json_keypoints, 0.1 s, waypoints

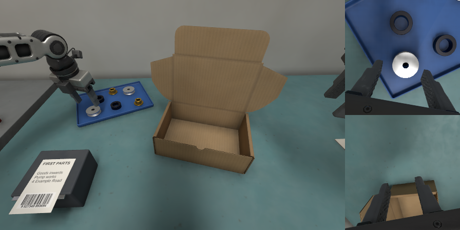R 426 -237 223, 17 -1 -99, -98 3 -17, 41. L 504 415 61, 17 0 -99, -3 -100 0, 63. Base. Head 12 42. Camera 122 18 407, 73 16 -67, 21 -98 0
{"right": {"points": [405.1, -236.4, 341.2, 455.5, -238.5, 228.2, 395.9, -236.4, 217.8]}, "left": {"points": [482.9, 415.0, 179.6, 502.2, 373.3, 61.2, 505.0, 456.4, 61.5]}, "base": [0.0, 0.0, 0.000], "head": [0.216, 0.734]}

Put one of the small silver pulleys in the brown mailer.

{"right": {"points": [405.8, -236.9, 340.8, 456.1, -238.5, 227.8, 396.6, -236.6, 217.4]}, "left": {"points": [480.2, 407.7, 137.7, 499.4, 365.9, 19.3, 502.2, 449.0, 19.6]}, "base": [-0.4, 0.0, 0.000], "head": [0.211, 0.734]}
